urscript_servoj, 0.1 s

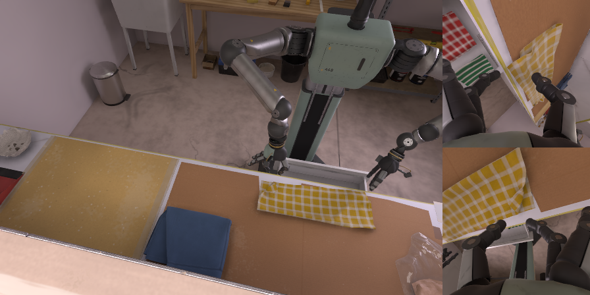R joints 108 43 -117 105 -63 5 -103, 555 -211 989, 13 10 -99, -25 -96 -13, 34, tips 0 -27 145, 23 103 129, 0 25 146, -23 102 130. L joints 79 76 -118 129 -15 -30 -89, 474 234 901, 56 -32 -76, 71 -29 64, 55, tips 0 37 145, 23 -103 129, 0 -36 147, -23 -103 129. Torso joints 787. Base. Camera 1230 -285 1979, -59 -14 -79, -23 97 1
servoj([1.8909, 0.7480, -2.0489, 1.8376, -1.1047, 0.0887, -1.8060]) # right
rq_move(185) # right
set_thumb([0.000, -0.027, 0.145]) # right
set_index([0.023, 0.103, 0.129]) # right
set_middle([0.000, 0.025, 0.146]) # right
set_ring([-0.023, 0.102, 0.130]) # right
servoj([1.3853, 1.3264, -2.0527, 2.2591, -0.2625, -0.5237, -1.5529]) # left
rq_move(143) # left
set_thumb([0.000, 0.037, 0.145]) # left
set_index([0.023, -0.103, 0.129]) # left
set_middle([0.000, -0.036, 0.147]) # left
set_ring([-0.023, -0.103, 0.129]) # left
set_torso([0.787])
set_base([0.000, 0.000, 0.0000])

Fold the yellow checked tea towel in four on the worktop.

rq_move(186) # right
set_thumb([0.000, -0.028, 0.145]) # right
set_middle([0.000, 0.026, 0.146]) # right
servoj([1.3432, 1.3102, -2.1338, 2.2336, -0.0594, -0.5337, -1.7306]) # left
rq_move(142) # left
set_base([0.000, 0.000, -0.0001])
